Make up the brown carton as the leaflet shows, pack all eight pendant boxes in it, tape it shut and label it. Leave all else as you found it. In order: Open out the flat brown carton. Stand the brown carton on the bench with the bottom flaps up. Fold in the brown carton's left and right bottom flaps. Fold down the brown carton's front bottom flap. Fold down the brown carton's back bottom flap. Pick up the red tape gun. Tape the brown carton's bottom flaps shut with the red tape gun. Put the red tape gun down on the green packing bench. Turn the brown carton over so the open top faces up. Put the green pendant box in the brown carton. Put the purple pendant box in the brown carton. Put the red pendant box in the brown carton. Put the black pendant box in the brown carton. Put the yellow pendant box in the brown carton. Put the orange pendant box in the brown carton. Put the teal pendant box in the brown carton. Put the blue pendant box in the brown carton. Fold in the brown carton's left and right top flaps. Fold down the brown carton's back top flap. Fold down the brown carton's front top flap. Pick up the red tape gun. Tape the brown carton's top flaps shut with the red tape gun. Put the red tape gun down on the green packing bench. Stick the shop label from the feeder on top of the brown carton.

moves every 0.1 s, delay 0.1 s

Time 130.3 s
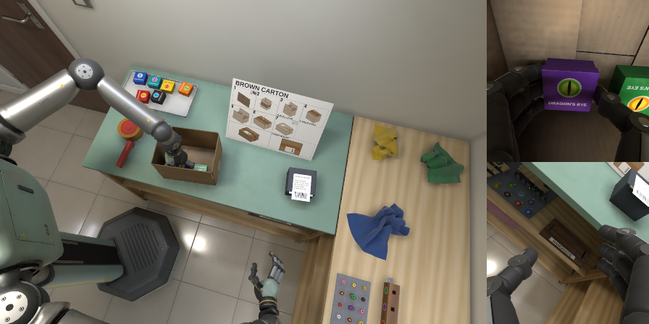C570 R519784252498555583583454532070t500455645i523543647m500543646r477543647e445704194 L429797353498599489599500486051t500536644i523466646m500467646r477467646e376680389

L499502500t500492499i500503500m500504500r500504500
L498501500t500497500i500501500m500501500r500501500
L498500500t500501500i500499500m500499500r500499500
hold
L498498500t500501500i500499500m500499500r500499500
L498494501t500501500i500499500m500499500r500499500
L499478501t500503500i500497500m500497500r500497500
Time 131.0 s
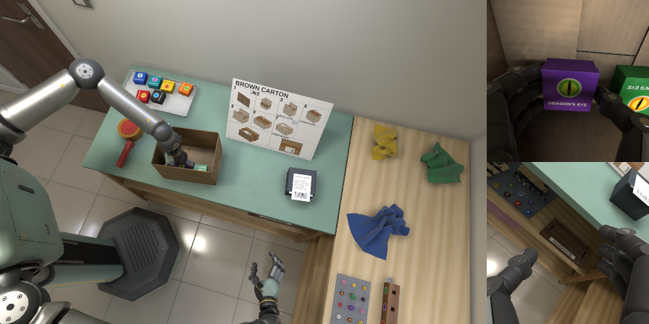C570 R519784253498555583583454532070t500455645i523543647m500543646r477543647e445704194 L429797353498599489599500486055t500538645i523465646m500465646r477465646e376680389

L499460500t500507500i500493500m500493500r500493500
L501444500t500510500i500490500m500490500r500490500
L503438501t500508500e492463501
L507435503e493461497
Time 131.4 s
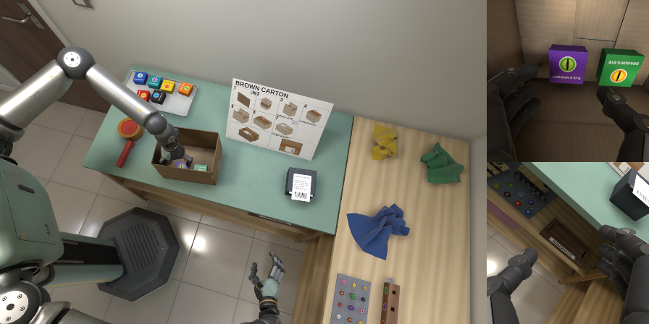C570 R519784253498555583583454532070t500455645i523543647m500543646r477543647e445704194 L430778353499599489599500486069t500545645i523457647m500457647r477458646e373671391

L509435506t500502500e493463495
L505440513e490467497
L497450520500497501500r500499500e485474502
L482470535500488501500e474486515
